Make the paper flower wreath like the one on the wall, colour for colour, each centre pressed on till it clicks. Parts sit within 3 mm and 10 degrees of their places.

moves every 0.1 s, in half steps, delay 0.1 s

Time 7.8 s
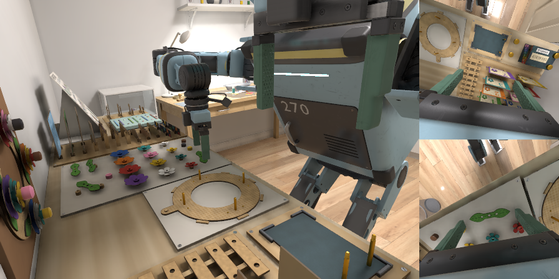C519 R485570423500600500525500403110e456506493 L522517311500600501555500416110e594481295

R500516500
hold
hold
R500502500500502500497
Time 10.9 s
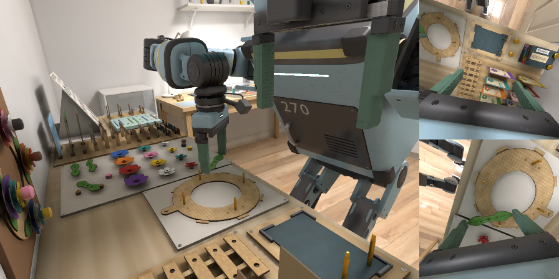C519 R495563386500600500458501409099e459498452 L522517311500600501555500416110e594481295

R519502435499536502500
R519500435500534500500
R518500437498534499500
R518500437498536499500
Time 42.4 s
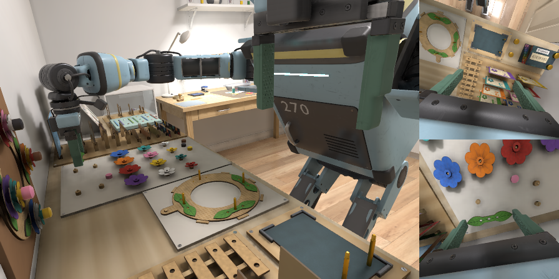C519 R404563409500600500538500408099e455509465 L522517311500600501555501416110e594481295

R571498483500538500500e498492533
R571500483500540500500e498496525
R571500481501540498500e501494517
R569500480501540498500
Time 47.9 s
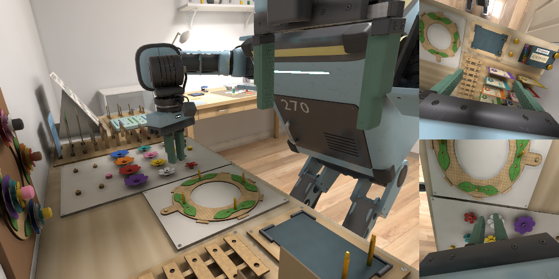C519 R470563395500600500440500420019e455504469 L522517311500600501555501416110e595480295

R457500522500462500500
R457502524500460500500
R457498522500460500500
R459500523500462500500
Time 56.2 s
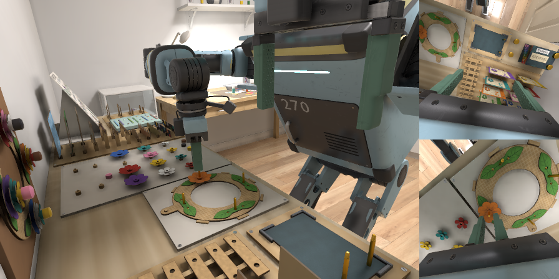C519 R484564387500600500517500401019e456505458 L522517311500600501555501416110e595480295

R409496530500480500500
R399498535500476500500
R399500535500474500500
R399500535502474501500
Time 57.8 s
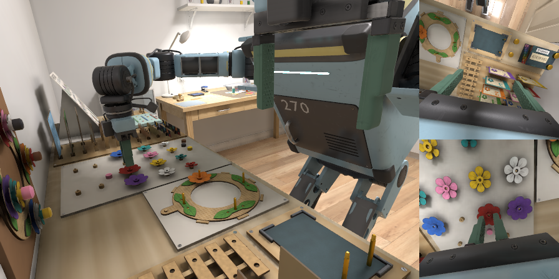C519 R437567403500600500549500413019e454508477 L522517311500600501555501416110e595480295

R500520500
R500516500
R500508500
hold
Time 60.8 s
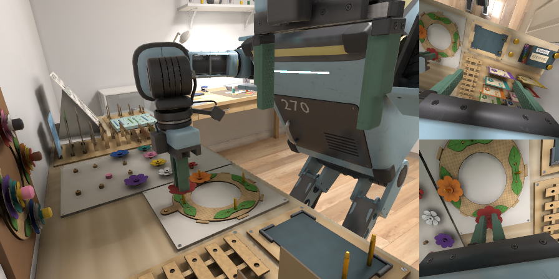C519 R478563361500600500549500413013e464506436 L522517311500600501555500416110e595480295

R500500500
hold
R500500500
R500502500
R498506499
R498512499
R500518500
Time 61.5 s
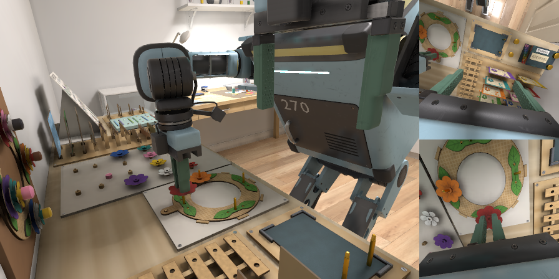C519 R478564361500600500549500413013e465507436 L522517311500600501555501416110e595480295

R500528500
R500534500
R500528500
R500514500
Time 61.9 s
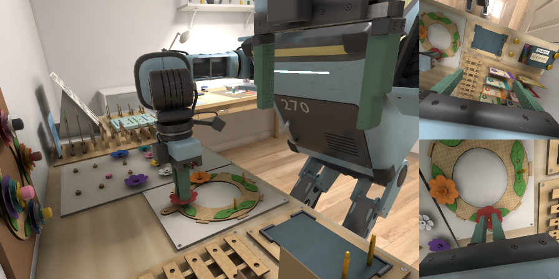C519 R478569360500600500549500413013e465510436 L522517311500600501555501416110e595480295

hold
hold
R500500500500500500506
hold
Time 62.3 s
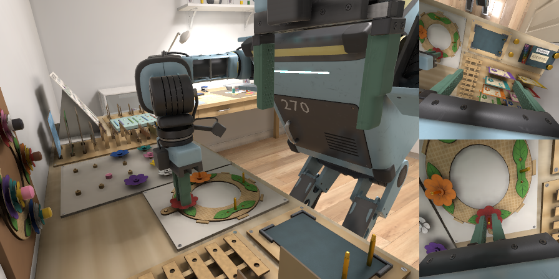C519 R478571361500600500549500413013e465511435 L522517311500600501555501416110e595480295

hold
hold
R500496500e500490500
R500474500
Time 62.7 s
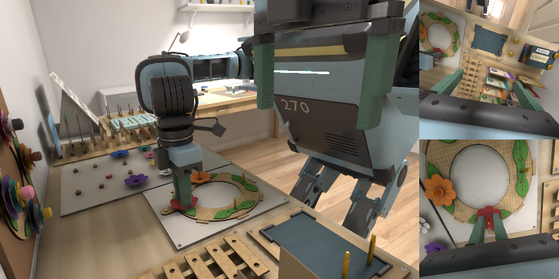C519 R478571361500600500549500413019e465511435 L522517311500600501555501416110e595480295

R499452502
R489456509
R474478521
R452492537
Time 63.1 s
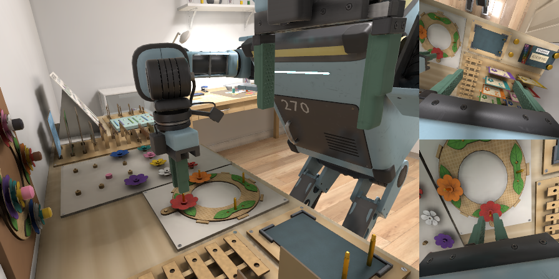C519 R476564362500600500549500413019e464506437 L522517311500600501555501416110e595480295

R437496551
R429498557
R429500559
R429502559
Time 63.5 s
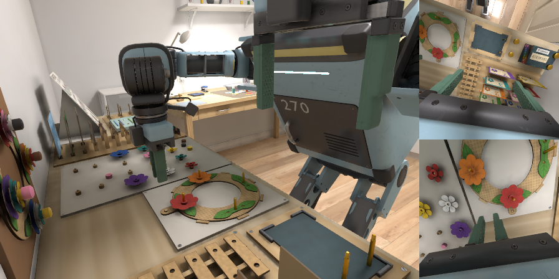C519 R463563373500600500549500413019e459506447 L522517311500600501555501416110e595480295

R432502556
R441508546
R452516537
R469518526
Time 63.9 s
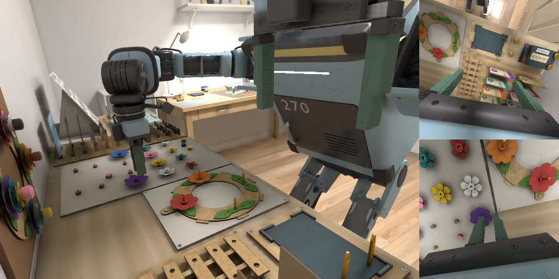C519 R449564384500600500549500413019e456507459 L522517311500600501555501416110e595480295

R482514515e498500514
hold
R497502501
hold
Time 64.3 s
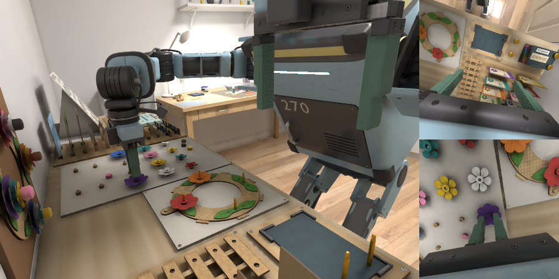C519 R446567387500600500549500413019e455508463 L522517311500600501555501416110e595480295

R500500500
hold
R500506500
R500514500
R500520500
R500518500
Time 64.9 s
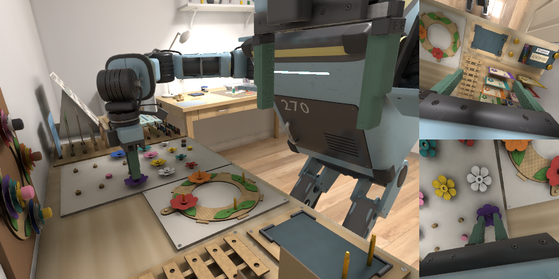C519 R446568387500600500549500413019e455508463 L522517311500600501555501416110e595480295

R500514500
R500508500
hold
R500502500500500500497
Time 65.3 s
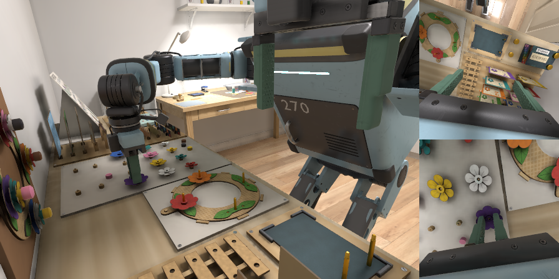C519 R446571387500600500549500413019e455510463 L522517311500600501555500416110e595480295

hold
R500502500500500500497
hold
R500502500500500500497
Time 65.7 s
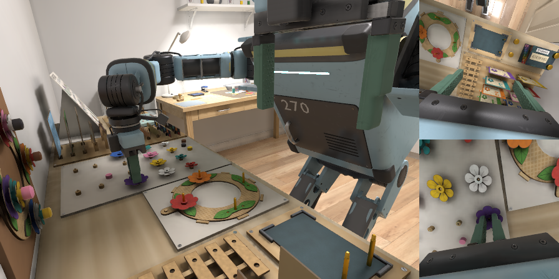C519 R446571387500600500549500413013e455510463 L522517311500600501555501416110e595480295

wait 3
R500472500
R503448499
R513452492
R531476483500502500500
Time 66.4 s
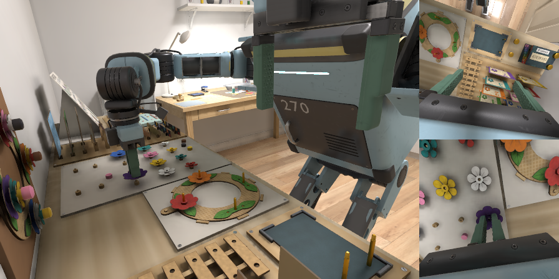C519 R446565387500600500549500413013e455507463 L522517311500600501555500416110e595480295

R554490469501504498500
R573494456501506498500
R585498451500506500500
R587500452500506500500e516488449
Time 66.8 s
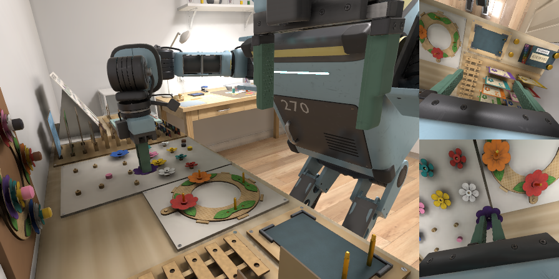C519 R457562381501600500546500411013e456506457 L522517311500600501555500416110e595480295

R585500451500508500500e520488445
R585500450500508500500
R587504452500506500500
R585498450500506500500
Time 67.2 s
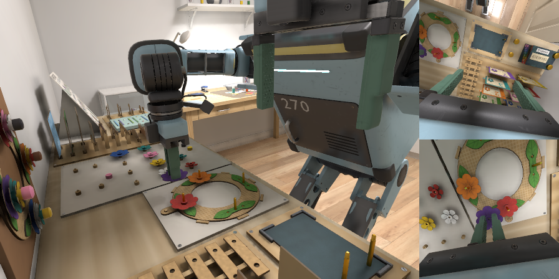C519 R475562370500600500542500409013e461504445 L522517311500600501555500416110e595480295

R585500451500508500500
R582500453
R575504457500504500500
R564506464500504500500
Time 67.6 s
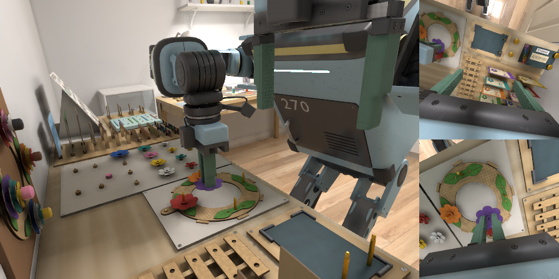C519 R493562359500600500537500407013e468504431 L522517311500600501555500416110e595480295

R544508474
R526506485
R511504493
hold
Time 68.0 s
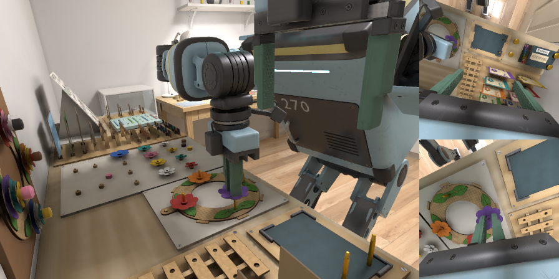C519 R503563353500600501536501407013e474505423 L522517311500600501555500416110e595480295

R500500500
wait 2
R498502499
R497506501
R497512501
R500518500
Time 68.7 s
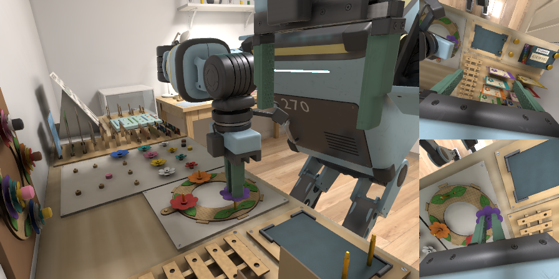C519 R504564353500600500536500407013e474505423 L522517311500600501555501416110e595480295

R500528500
R500534500
R500526500
R500512500
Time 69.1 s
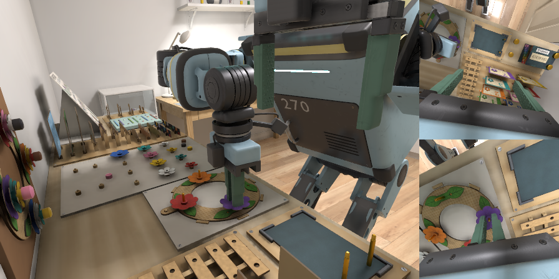C519 R503570353500600500536500407013e474508423 L522517311500600501555501416110e595480295

hold
R500502500
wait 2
R502500501500500500507
hold
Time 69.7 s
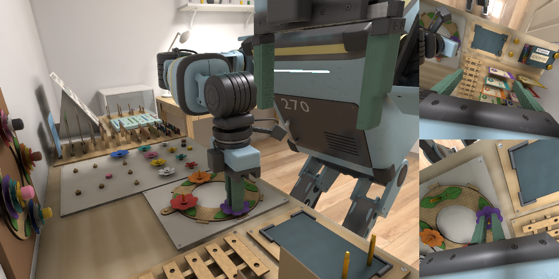C519 R503571353500600500536500407013e474509423 L522517311500600501555501416110e595480295

hold
hold
hold
hold
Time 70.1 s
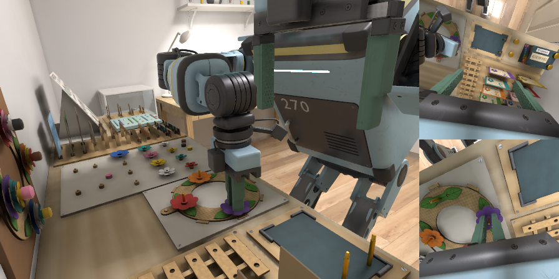C519 R504571353500600500536500407016e474509423 L522517311500600501555501416110e595480295

R500496500
R498472499
R495452503
R485458514
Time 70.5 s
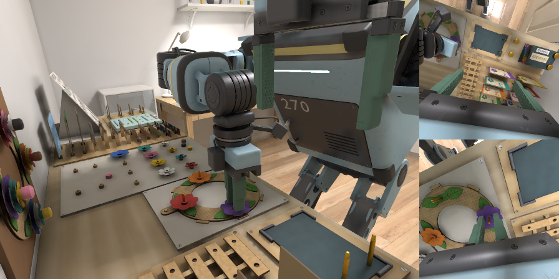C519 R504569353500600500536500407020e474508423 L522517311500600501555501416110e595480295

R470478528
R449492547501498498500
R434496563500496500500e455488570
R424498572500496500500
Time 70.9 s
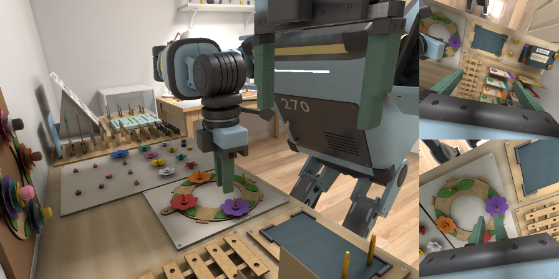C519 R497563359500600500536500407020e469505429 L522517311500600501555501416110e595480295

R422498574500496500500
R424500572500496500500
R425502571500496500500
R424500572500496500500
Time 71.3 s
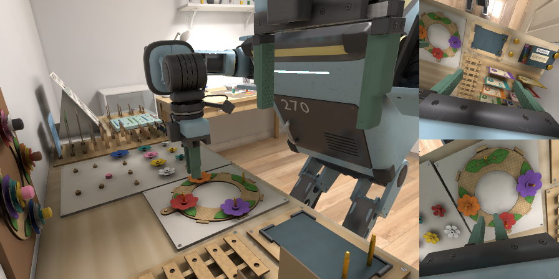C519 R481563375500600500539500408020e459504448 L522517311500600501555501416110e595480295

R424500572502496501500
R425500571502496501500
R424500572500496500500e491496581
R424500572500496500500
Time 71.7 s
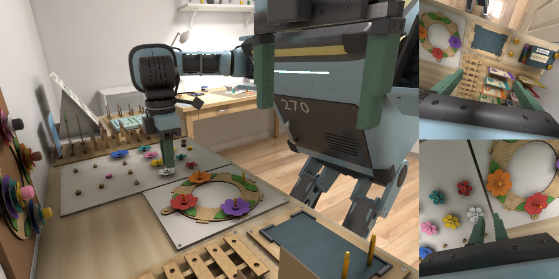C519 R465563390500600500542500409020e455505466 L522517311500600501555501416110e595480295

R425500571500496500500
R422500572
R423500570502496501500
R424500572502496501500
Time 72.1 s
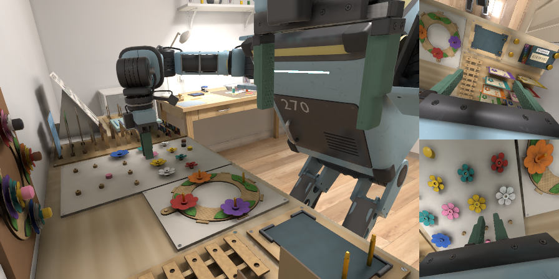C519 R449563406500600499544499410020e454506482 L522517311500600501555501416110e595480295

R424500572500496500500
R425500571500496500500
R428502569500496500500e509500543
R434508561e507498530
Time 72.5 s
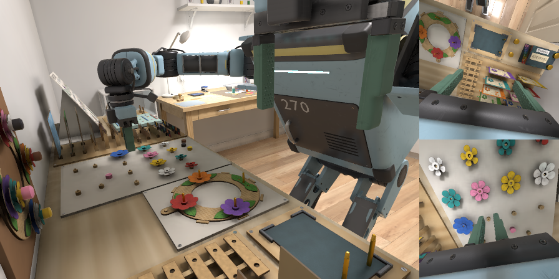C519 R433563422500600500547500412020e456507494 L522517311500600501555501416110e595480295

R446514552
R464516535
R478516522502498501500
R489508509
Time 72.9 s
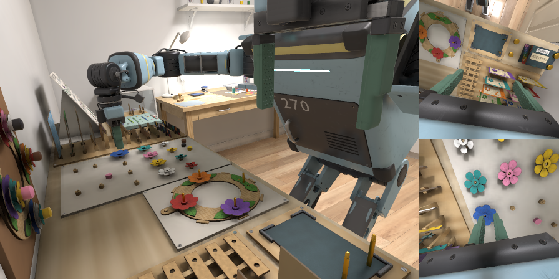C519 R421565433501600500548499412020e458508500 L522517311500600501555501416110e595479295

hold
hold
hold
R502506501
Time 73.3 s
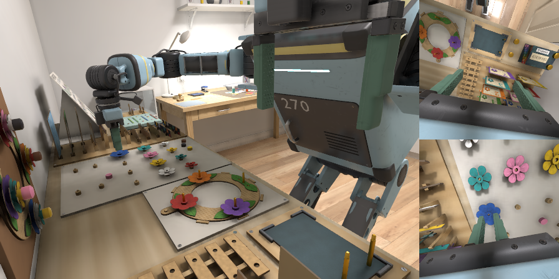C519 R420566434500600500549500413020e458508500 L522517311500600501555501416110e595479295

R501514503
R501520503
R500520500
R500514500
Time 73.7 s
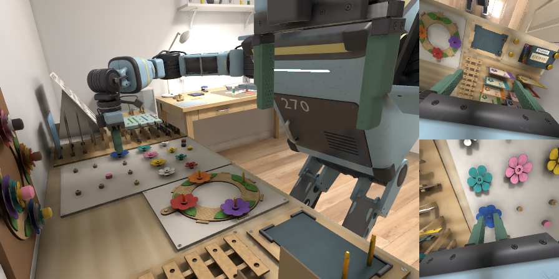C519 R420569435500600500549500413020e458509501 L522517311500600501555501416110e595479295

R500508500
R500504500
hold
R500502500500500500497
hold
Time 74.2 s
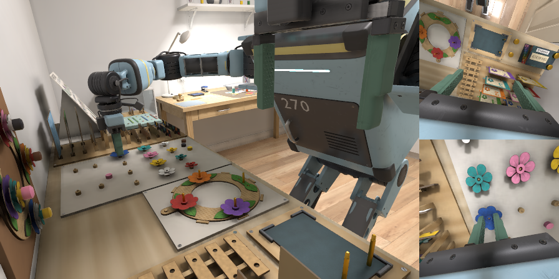C519 R420571435500600500549500413020e458510500 L522517311500600501555501416110e595479295

R500502500500500500497
R500502500
R500502500500500500497
hold
hold
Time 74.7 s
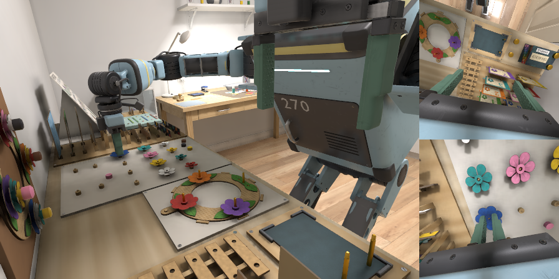C519 R420571435500600500549500413013e458510500 L522517311500600501555501416110e595479295

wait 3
R500474500
R503448499
R516450488
R534474479
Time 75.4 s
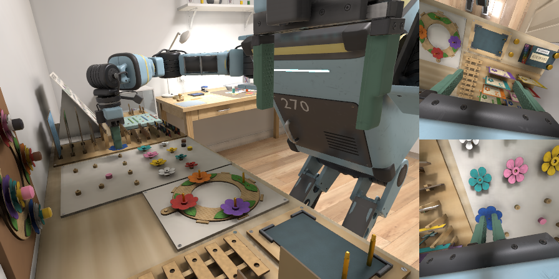C519 R421564434500600500549500413013e458508501 L522517311500600501555500416110e595479295

R558490464500496500500
R578494453500494500500
R588496446500494500500e495492482
R590498447500494500500e493492470
